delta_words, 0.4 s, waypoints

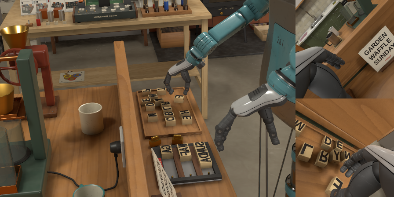R 78 798 1666, 0 100 0, -96 0 30, 40, tips 15 19 124, 21 74 125, 4 74 126. L 187 541 867, 0 100 0, 100 0 2, 96, tips 15 12 123, 21 -106 124, 4 -106 125. Base. Camera 853, -2 44 90, 100 5 0

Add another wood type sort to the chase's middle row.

R right 1 down 2 away 4 tipaway 1 open 1t500500500i500500500m500500500 L right 0 B500500500
